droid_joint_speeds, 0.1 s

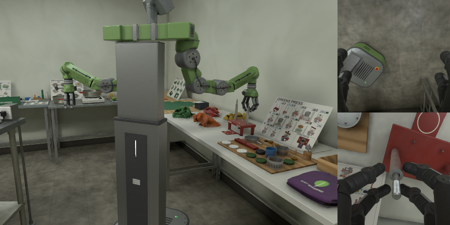R joints 39 23 47 42 121 146 25, 499 -531 183, 0 0 -100, 53 85 0, 24, tips 18 -19 146, 18 21 146, -18 13 146, -18 -13 146. L joints 100 -12 85 43 113 156 -131, 5 617 202, 0 0 -100, 81 59 0, 126, tips 18 74 147, 18 -74 147, -18 -74 147, -18 74 147. Torso joints 744. Base. Camera -1288 -648 530, 90 37 -22, 38 -92 1

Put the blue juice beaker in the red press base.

[0.10, -0.10, 0.78, -0.45, -0.51, 0.60, -0.52, 0.56, 0.000, -0.047, 0.004, 0.000, 0.049, 0.003, 0.000, 0.062, 0.004, 0.000, -0.062, 0.004, 0.00, 0.00, 0.00, 0.00, 0.00, 0.00, 0.00, 0.00, 0.000, 0.000, 0.000, 0.000, 0.000, 0.000, 0.000, 0.000, 0.000, 0.000, 0.000, 0.000, -0.001, 0.000, 0.000, 0.00]
